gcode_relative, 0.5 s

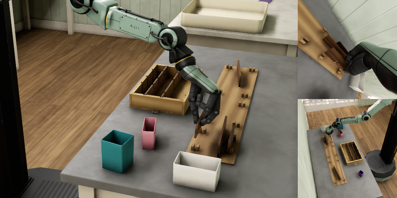R 745 -281 89, -8 -34 -94, 99 -9 -5, 1, tips 19 47 149, 31 67 150, 8 67 150, -14 49 71. Base. Camera 844 -1554 748, -18 89 -42, 98 21 2

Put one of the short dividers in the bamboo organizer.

G91 G1 X-0.1 Y0.1 Z26.5 A0.0 B0.0 C0.0 S0.0
M100 (ring) -0.1 1.7 -3.3
